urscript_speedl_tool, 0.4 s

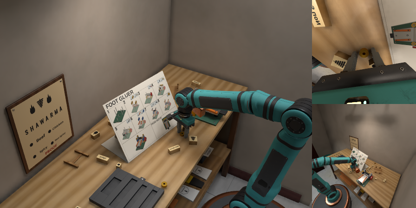R 159 1094 1272, 0 100 0, -63 0 78, 42. Base. Camera 1110, 1 58 81, 100 -2 0

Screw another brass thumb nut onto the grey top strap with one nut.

speedl(in_tool([0.000, -0.001, -0.009, 0.00, 0.00, 0.00]), a=5)
rq_move(221)
set_base([0.000, 0.000, 0.000])
